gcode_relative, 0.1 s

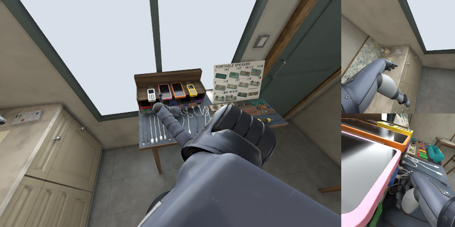R 432 -540 9, 27 -30 -91, -69 -72 4, 0, tips 17 38 104, 19 53 105, 7 44 71, -10 40 64, -21 39 58. L 607 60 454, 0 0 -100, -100 0 0, 96, tips 15 12 123, 21 -106 124, 4 -106 125, -13 -107 122, -28 -104 102. Base. Head -53 50. Camera 97 -61 691, 39 -51 -76, -79 -61 0

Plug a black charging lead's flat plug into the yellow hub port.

T1 G91 G1 X2.4 Y-1.4 Z0.1
T1 M100 (thumb) 0.3 3.7 -0.9
T1 M100 (index) 0.5 -3.2 -1.3
T1 M100 (middle) 0.1 0.1 -2.4
T1 M100 (ring) 0.0 0.0 -2.2
